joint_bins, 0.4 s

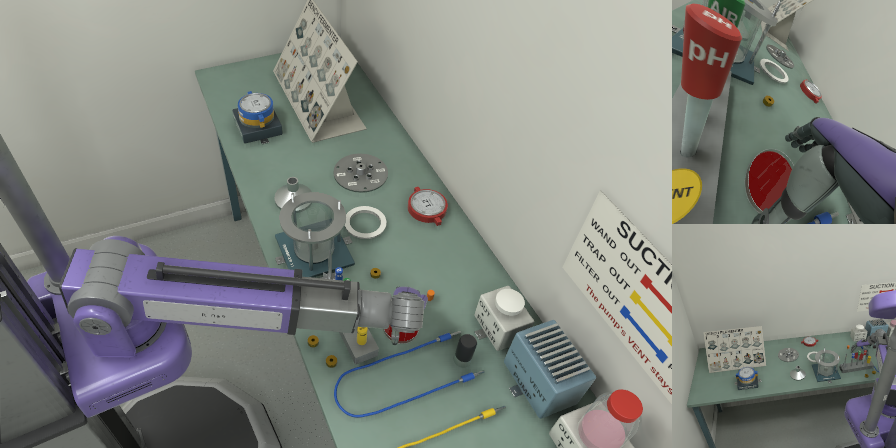R joints 28 82 94 37 -76 -85, 614 -168 840, 0 0 -100, 64 77 0, 93, tips 15 -11 122, 21 105 119, 4 106 123, -12 106 119, -28 103 98. Torso joints 621. Base. Camera 147 -759 2017, 30 59 -75, 89 -45 0

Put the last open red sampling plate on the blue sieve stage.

128 121 130 129 133 124 255 128 128 128 128 128 128 128 128 128 128 128 128 128 128 128 128 128 128 128
